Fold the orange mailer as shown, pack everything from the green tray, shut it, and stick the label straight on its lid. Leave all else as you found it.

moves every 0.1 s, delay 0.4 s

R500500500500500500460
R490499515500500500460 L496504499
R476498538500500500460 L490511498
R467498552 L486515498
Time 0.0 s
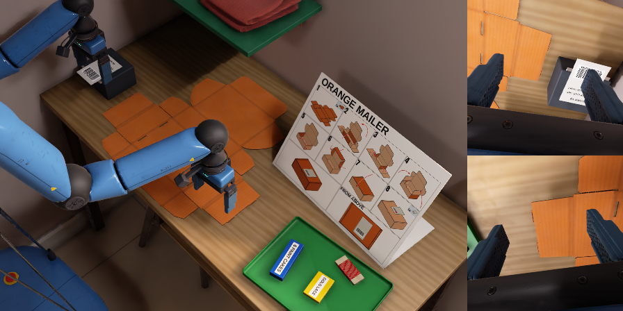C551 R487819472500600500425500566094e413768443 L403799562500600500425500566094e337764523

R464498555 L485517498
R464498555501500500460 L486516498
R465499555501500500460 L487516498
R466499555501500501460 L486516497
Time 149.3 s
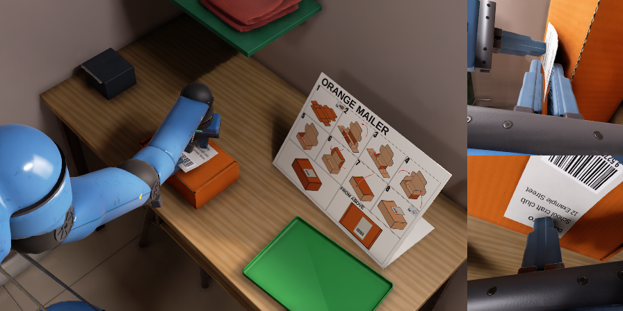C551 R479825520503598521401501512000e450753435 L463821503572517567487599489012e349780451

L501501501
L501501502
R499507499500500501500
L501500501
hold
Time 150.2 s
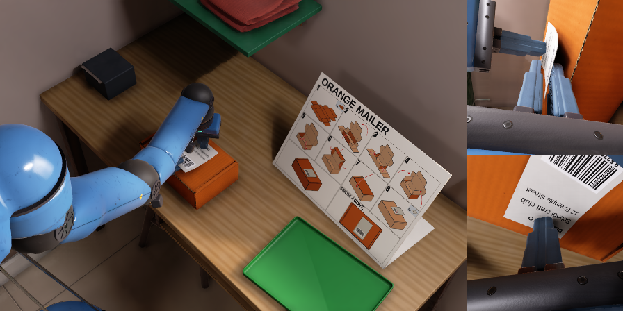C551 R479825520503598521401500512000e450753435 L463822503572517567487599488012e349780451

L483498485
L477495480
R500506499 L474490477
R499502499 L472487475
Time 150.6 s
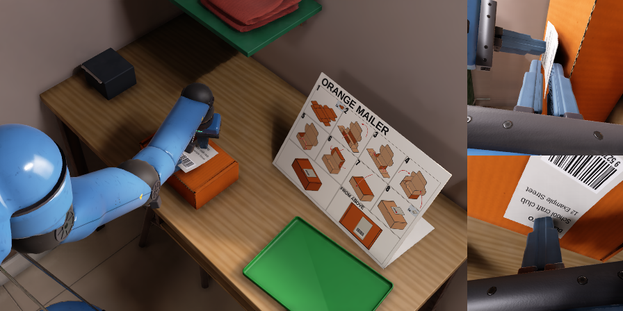C551 R479825520503598521401500512000e450753435 L462822502572517567487599488012e347780451

R497498497 L474486476
R486496487 L484491486
R477496478 L495496495
R482503482
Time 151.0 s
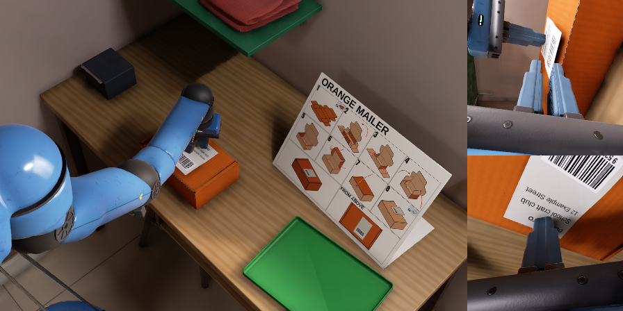C551 R479825520503598521401500512000e450753435 L452819493572517567487599488012e336778452

R494508493
R500507500
hold
R500501501
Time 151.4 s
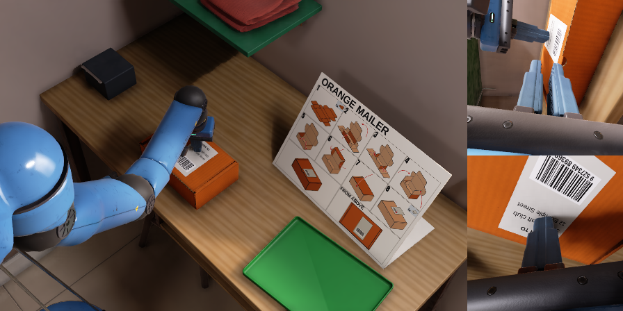C551 R473824515502598521401500512000e446760427 L445815487572518567487598488012e329776455

R498497499
R487495488
R477496478
R481502482
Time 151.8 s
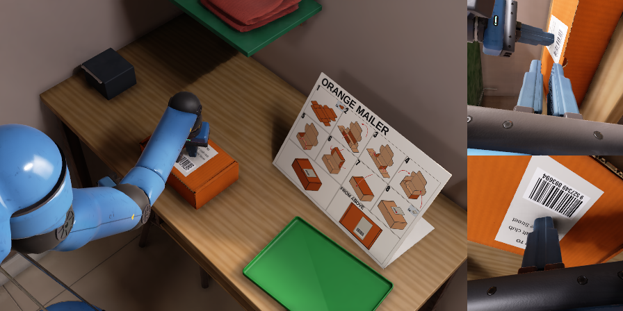C551 R471825513502598521401500512000e445761426 L445815486572517567487599488012e329776455

R493507493
R499508500
hold
R501500501
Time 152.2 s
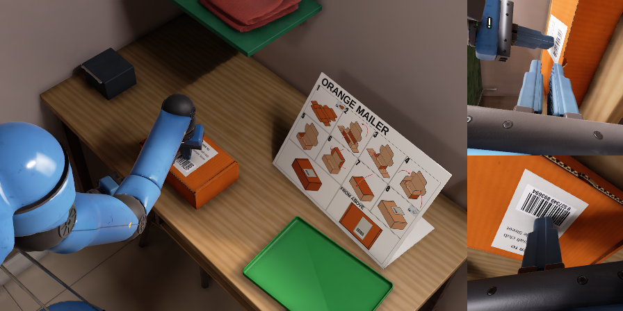C551 R466824509502598521401500512000e442766420 L445815486572517567487598488012e329776455

R501496501
R500495500
hold
hold
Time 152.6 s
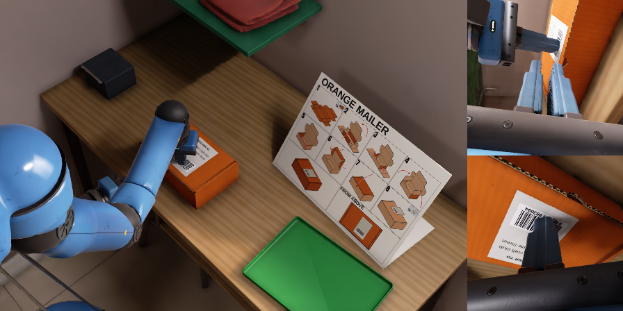C551 R464826507502598521401500512000e441767418 L445815486572517567487599488012e329776455

hold
hold
hold
hold
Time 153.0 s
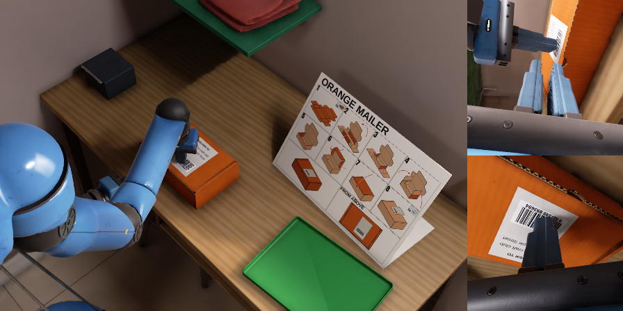C551 R465825507502598521401500512000e441767418 L445815486572517567487599488012e329776455

L500500499
hold
hold
hold
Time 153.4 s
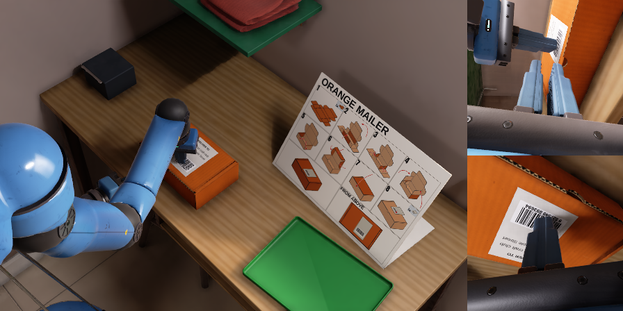C551 R465825507502598521401500512000e441767418 L445815486572517567487599488012e329776455

R500488501500500500540 L492492493500500500540
R502475498500500500540 L486486488500500500540
R508470484500500500540 L490490492500500500540
R515472469500500500540 L497497497500500500540
R519472462500500500540 L500500499500500500540
R520472461499500500539 L501500500500500500538
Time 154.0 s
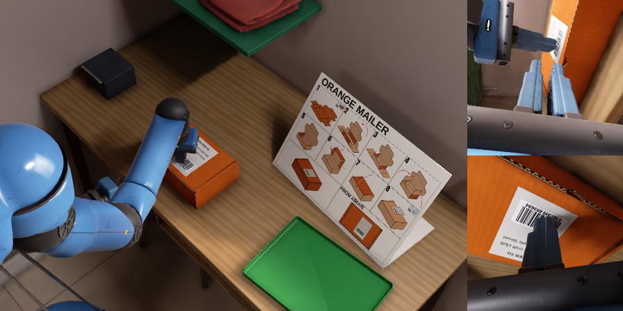C551 R465823507502598521401500512000e441767418 L444814485572517567487599488012e327776456

R520472461
R518474464
R510484478 L499500500
R503495493
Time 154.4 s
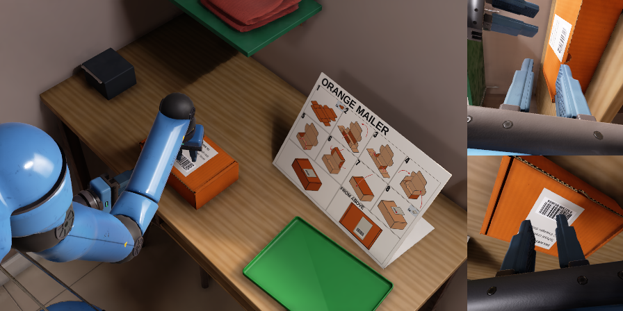C551 R470809496502598521401500512035e442771411 L441811483572517567487598488036e325775458

hold
hold
hold
hold
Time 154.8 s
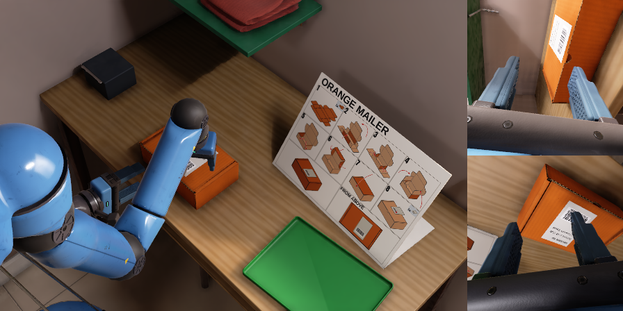C551 R477799482502598521401500512060e443773404 L441811483572517567487598488060e325775458

hold
hold
hold
hold
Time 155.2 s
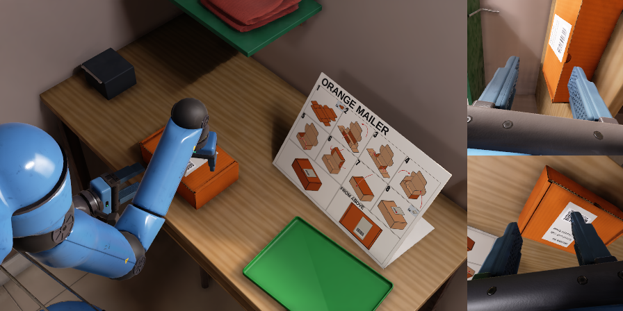C551 R478799482502598520401500512060e443773404 L441811483572517567487598488060e325775458

hold
hold
hold
hold
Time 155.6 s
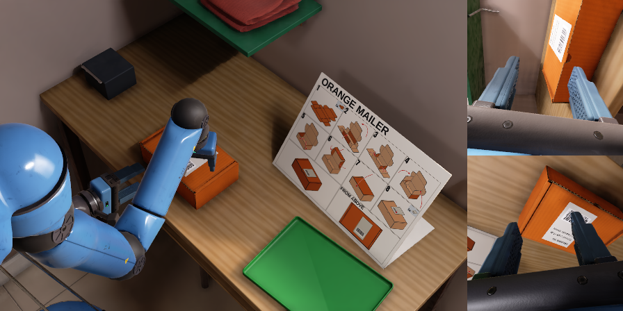C551 R478799482502598520401500512060e443773404 L441811483572517567487598488060e325775458

hold
hold
hold
hold
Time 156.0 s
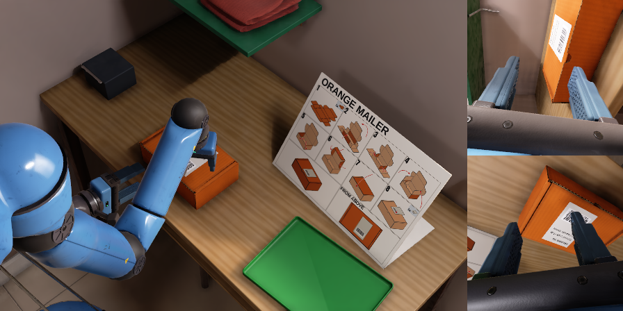C551 R478799482502598520401500512060e443773405 L441811483572517567487598488060e325775458

done
